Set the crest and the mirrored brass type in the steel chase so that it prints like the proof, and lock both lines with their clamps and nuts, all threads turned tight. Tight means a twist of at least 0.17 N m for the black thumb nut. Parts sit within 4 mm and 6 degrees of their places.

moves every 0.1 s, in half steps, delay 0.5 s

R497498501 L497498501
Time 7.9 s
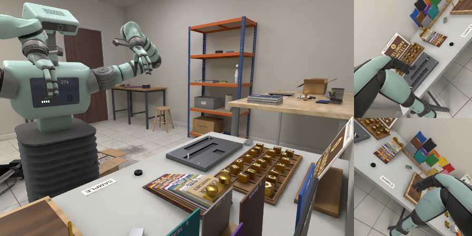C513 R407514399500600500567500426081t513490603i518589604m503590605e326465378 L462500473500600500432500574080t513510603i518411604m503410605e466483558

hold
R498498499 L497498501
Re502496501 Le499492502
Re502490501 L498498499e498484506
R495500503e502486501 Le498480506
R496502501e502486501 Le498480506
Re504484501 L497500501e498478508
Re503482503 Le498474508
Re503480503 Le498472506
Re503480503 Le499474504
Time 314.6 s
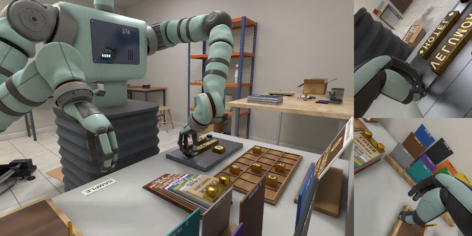C513 R465541337500600500576500435034t512516604i518562605m504562605e381530358 L510567412500600500568500427018t515477605i521447605m506445605e535463431

L497496501499396502500t499501500m500499500
L499498502497396501500i500499500
L499498502498396499500
L497498501498398499500
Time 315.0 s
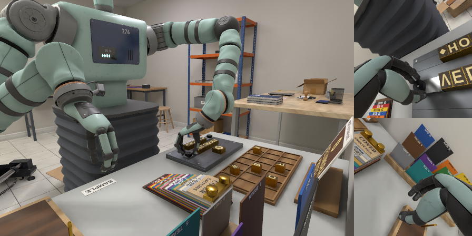C513 R465541337500600500576500435034t512516604i518562605m504562605e381530358 L510567412501600500600499500026t514480604i521442605m506441605e548463449

L497498501498398499500e510548547
L499498502500396500500
L497498501498396499500e495578530
L497498501499398497500
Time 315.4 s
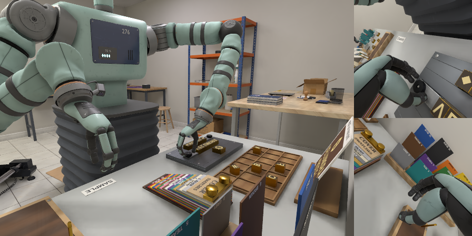C513 R465541337501600500576500435034t512516604i518562605m504562605e381530358 L510567412500600500577500564031t513483604i520440605m506439605e553464459

L497498501499398497500e476598503
L497498501499396497500
L496498499499396497500
L494498498499398497500e418646520
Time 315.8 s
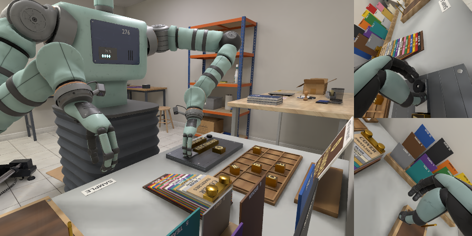C513 R465541337500600500576500435034t512516604i518562605m504562605e381530358 L510567412499600501508500600031t513483604i520439605m506439605e555473470

L492496498498398499500e364682547
L495496496496400499500e288696553
L498500499499406497500e230662526
L501506511503428497500
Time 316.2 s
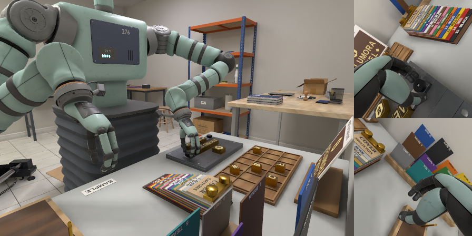C513 R465541337500600500576500435034t512516604i518562605m504562605e381530358 L510567412500600500434500575031t513482604i520439605m506439605e550494472

L498504512503466497500
hold
hold
hold
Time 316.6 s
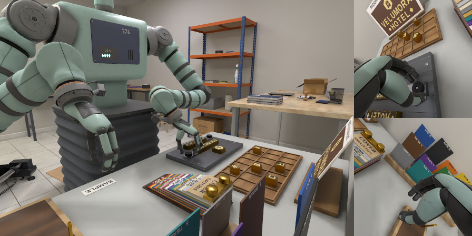C513 R465541337500600500576500435034t512516604i518562605m504562605e381530358 L510567411499600498400499499031t513482604i520439605m506439605e504539480

hold
L497498501t500498500i500502500m500502500e488502498
Lt500496500i500504500m500504500
Li500504500m500504500
